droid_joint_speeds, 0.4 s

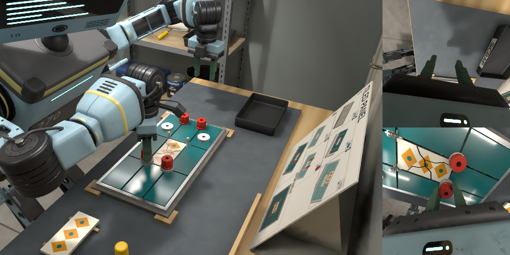R joints 129 22 -81 106 99 -99 -129, 450 -49 68, 0 0 -100, 57 -82 0, 30. L joints 154 68 -100 115 -72 102 133, 434 347 121, 1 1 -100, 100 -8 1, 47. Torso joints 325. Base. Camera 873 -708 666, -34 76 -55, 90 44 4

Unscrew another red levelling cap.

[-0.07, -0.01, 0.06, 0.00, -0.04, -0.05, -1.13, 0.59, -0.01, 0.00, -0.01, 0.00, -0.01, -0.01, 0.00, 0.58, 0.006, 0.000, 0.000, 0.000]
